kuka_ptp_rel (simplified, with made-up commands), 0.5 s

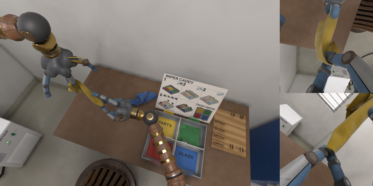R joints 77 36 -108 110 113 -52 11, 514 46 332, 0 100 -8, 100 0 0, 0, tips 0 -4 181, 115 0 177, -1 11 184, -115 0 177. L joints 48 92 -78 128 99 -98 138, 517 149 518, -1 0 -100, -55 -83 0, 0, tips 0 9 179, 115 0 178, -10 -3 180, -116 0 177. Torso joints 590. Base. Camera 257 -259 1090, 45 15 -88, 31 -95 0

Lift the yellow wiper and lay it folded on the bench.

R: PTP_REL {A1 -8.40, A2 14.33, A3 3.63, A4 9.90, A5 -13.86, A6 5.43, A7 24.08}
L: PTP_REL {A1 2.95, A2 0.27, A3 -0.06, A4 0.81, A5 -0.06, A6 0.15, A7 1.24}
L: GRIP(0.6)
